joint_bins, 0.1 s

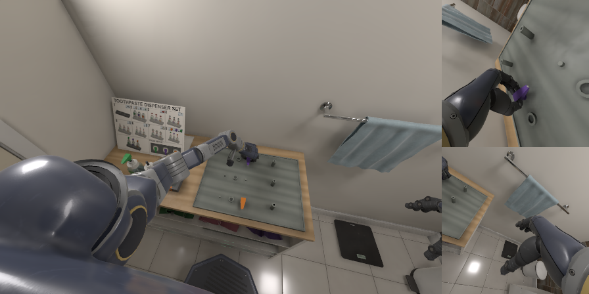R joints 50 34 -13 117 35 -115 -17, 412 -361 335, 0 0 -100, 100 9 0, 96, tips 15 -12 123, 21 106 124, 4 106 125, -13 107 122, -28 104 102. L joints 18 49 -60 32 84 -42 -94, 645 129 36, 33 8 -94, -25 97 -1, 17, tips 15 -31 124, 24 -63 125, 7 -62 125, -9 -40 60, -21 -39 54. Torso joints 715. Base. Head 26 50. Camera 103 33 771, 57 28 -77, 44 -90 0

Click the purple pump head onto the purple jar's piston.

128 128 128 128 128 128 128 255 128 128 128 128 128 128 128 128 128 128 128 128 128 128 128 135 127 124 139 122 125 136 5 128 128 128 128 128 128 128 128 128 127 127 127 128 127 126 128 128 128 128 128 128
